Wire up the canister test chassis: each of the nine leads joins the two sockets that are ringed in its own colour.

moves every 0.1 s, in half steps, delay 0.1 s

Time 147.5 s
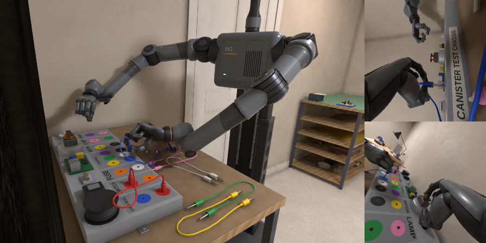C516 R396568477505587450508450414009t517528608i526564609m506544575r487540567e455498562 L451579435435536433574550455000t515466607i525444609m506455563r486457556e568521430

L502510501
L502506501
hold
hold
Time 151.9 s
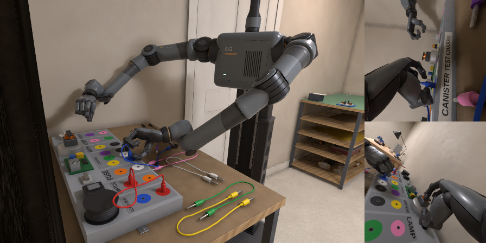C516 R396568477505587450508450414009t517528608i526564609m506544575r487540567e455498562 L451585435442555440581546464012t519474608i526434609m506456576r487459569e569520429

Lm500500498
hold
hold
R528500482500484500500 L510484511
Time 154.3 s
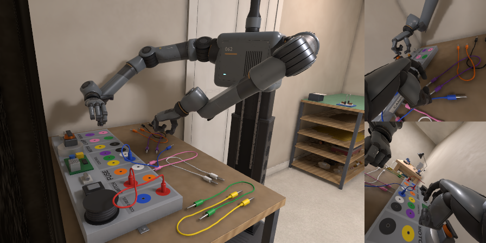C516 R417567462522587455539450423009t517528608i526564609m506544575r487540567e453501552 L480579474489597523599514491009t518472608i526436609m506456575r487459567e577497415

R500500500 L512544519522506469500
L509546515519504469500
L509546512514504473500
L506534509508502484500
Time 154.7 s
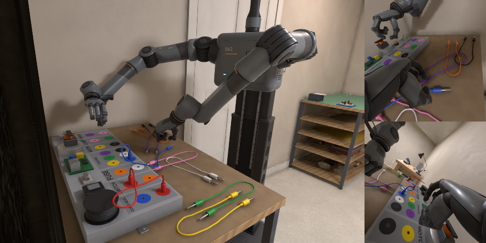C516 R417568462522587455539450423009t517528608i526564609m506544575r487540567e453501552 L483589478511592538599493488009t518472608i526436609m506456575r487459567e566489422

L504518505
hold
hold
hold
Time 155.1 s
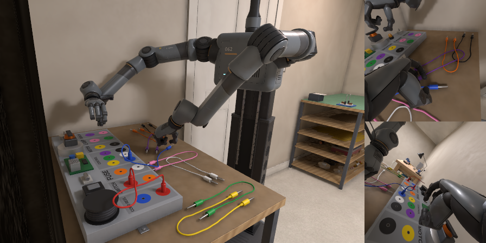C516 R417567462522587455539450423009t517528608i526564609m506544575r487540567e453501552 L484592479515591539599489488009t518472608i526436609m506456575r487459567e561488426

hold
L505518508500502500500
L509534512500504500500
L509538512500504500500
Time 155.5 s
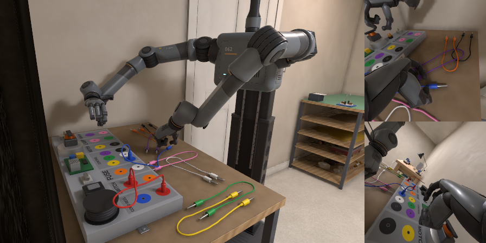C516 R417568462522587455539450423009t517528608i526564609m506544575r487540567e453501552 L485595480516591539598489487009t518472608i526436609m506456575r487459567e561489426

L503532507
L502526504500502500500
L502520501
L503512499
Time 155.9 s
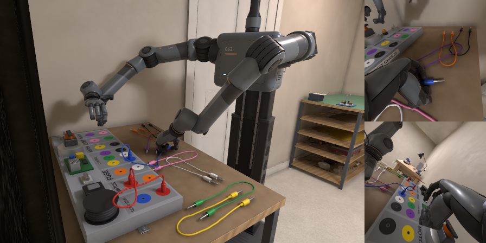C516 R417568462522587455539450423009t517528608i526564609m506544575r487540567e453501552 L485601481517591539598489485009t518472608i526436609m506456575r487459567e560496427

L504506498
hold
Lt499500500
hold
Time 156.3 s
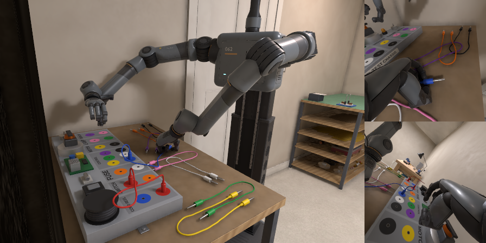C516 R417567462522587455539450423009t517528608i526564609m506544575r487540567e453501552 L486602481516591539598489484009t518471608i526436609m506456575r487459567e561497427

hold
Lt500496500i500505500
hold
hold
L501504498i500504500
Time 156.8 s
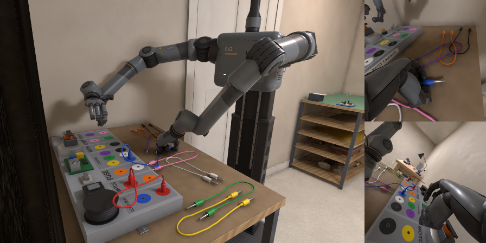C516 R418567462522587455539450423009t517528608i526564609m506544575r487540567e453501552 L486602481516591539598489485005t518469607i525439609m506456575r487459566e561497427

Li500500501
Lt500500499i500502499
Lt500492497i499509496m500501497r500500498
Lt502486493i499515491r500500497
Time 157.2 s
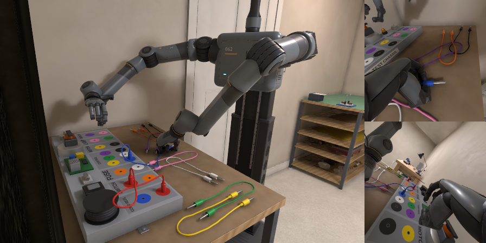C516 R418567462522587455539450423009t517528608i526564609m506544575r487540567e453501552 L486602481516591539598489485003t518468607i525441609m506456575r487459566e561497427

Lt502483492i499516490m500500497
Li499515491m500500497r500500497
Lm500500497r500500497
Lm500500497
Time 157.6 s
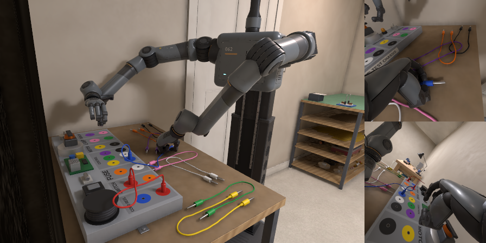C516 R418567462522587455539450423009t517528608i526564609m506544575r487540567e453501552 L486603481517591539598489485000t517467606i525444607m506456572r487459563e561498427

L499496497t503484493m500500497r500500497
L499486497
L498476499t503485493i499514492m500500497r500499497
L500466500t503489496i499510495m500500497
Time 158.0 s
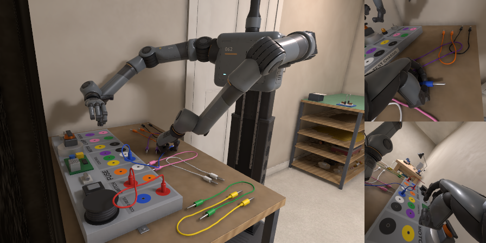C516 R417568462522587455539450423009t517528608i526564609m506544575r487540567e453501552 L486602481517591539598489485000t516466606i525444608m506456568r487459560e561496427

L502464501t502493498i499507497m500500497r500499497
L502470501m500500497r500499498
L500480500t503492497i499508496m500499498
hold
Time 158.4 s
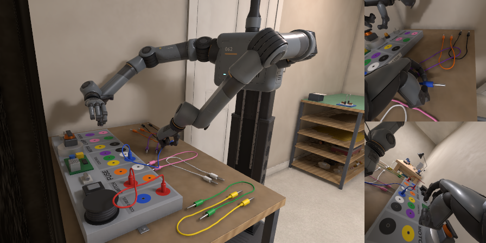C516 R417567462522587455539450423009t517528608i526564609m506544575r487540567e453501552 L486595481516591539598489485000t515467607i525444608m506456564r487458557e561490426

L500498500
hold
hold
L500468488498500508500
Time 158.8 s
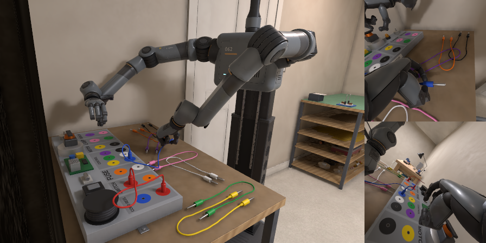C516 R417568462522587455539450423009t517528608i526564609m506544575r487540567e453501552 L486594481517591539598489485001t516467607i525444608m506455563r486457556e561489426

L498436473492500516500
L498414461486500522500
L499404460483500527500t502489496i499510495
L497402458483500527500t502490496i499509496e564468462
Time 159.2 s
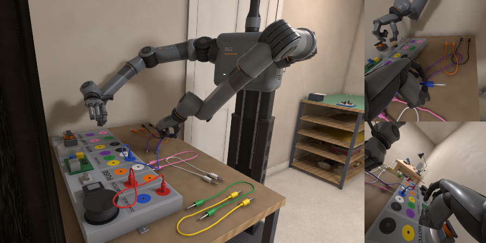C516 R417568462523587455539450423009t517528608i526564609m506544575r487540567e453501552 L485583476507594534599498485001t516467607i525444608m506455563r486457556e569485419

L497406456483500527500t503488495i499510494e558468470
L495410447482500526500t504487494i499512493
L496420439480500525500t504485492i499513491
L494430426480500525500t504483491i499515490
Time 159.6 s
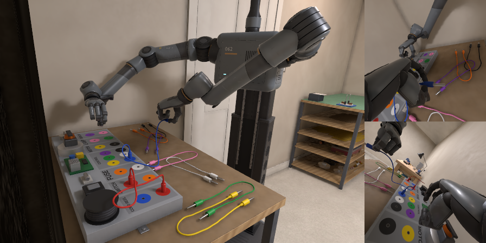C516 R417567462523587455539450423009t517528608i526564609m506544575r487540567e453501552 L483562466487597521597516484000t515467608i525444609m506455563r486457556e582478412

L493440416480500525500t505482491i499516489
L493454409478500524500t505482491
L490462405478498524500
L490470402476498523500
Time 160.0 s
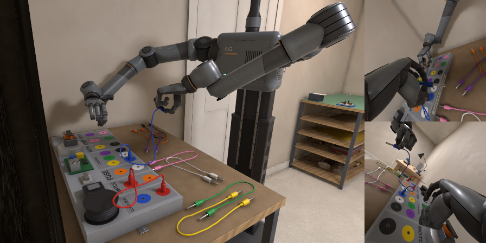C516 R418567462523587455539450423009t517528608i526564609m506544575r487540567e453501552 L481549448469595506593532480000t515466607i525445609m506455563r486457556e595478407

L489472399475500522500
L490474402476500520500
L492474399475498522500
L491478400475500522500
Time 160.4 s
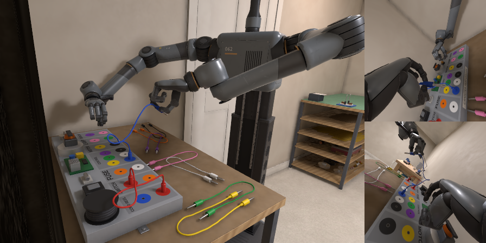C516 R417567462522587455539450423009t517528608i526564609m506544575r487540567e453501552 L478543429455589492587542475000t515466607i525445609m506455563r486457556e604485405

L489482399474500519500
L490486402472500518500
L491492400472498518500
L492502399471498517500
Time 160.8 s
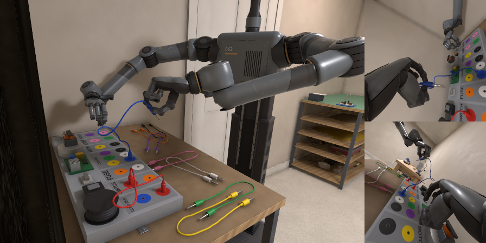C516 R418567462522587455539450423009t517528608i526564609m506544575r487540567e453501552 L475537405441577474580549465000t515466607i525445609m506455563r486457556e609498406

L491514400471500517500
L492538413472500515500
L495564429470498514500
L496584453468498513500
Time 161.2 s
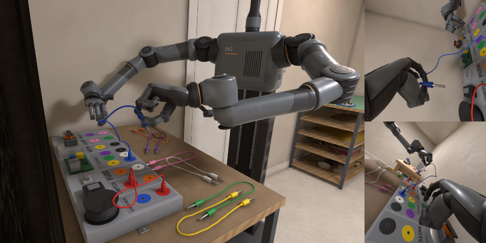C516 R417567462522587455539450423009t517528608i526564609m506544575r487540567e453501552 L472540384432562460573550454000t514466607i525445609m506455563r486457556e607517411

L500596474469498512500
L502592489472498511500
L503584499476498509500t506485493i499515490
L502570504481498505500t506489495i499512493r500499499
